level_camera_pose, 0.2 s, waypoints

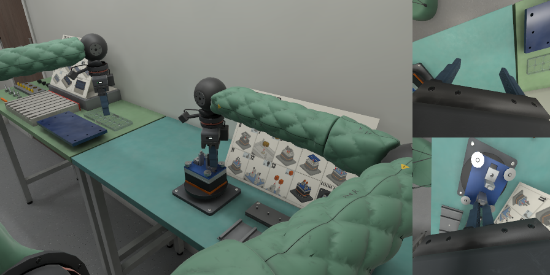R -4 507 824, 0 100 0, 16 0 99, 7. L -378 423 1088, 0 100 0, -29 0 96, 88. Camera 1487, -2 46 89, 100 5 0
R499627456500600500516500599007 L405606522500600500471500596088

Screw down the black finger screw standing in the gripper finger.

R499627456500600500545500589000
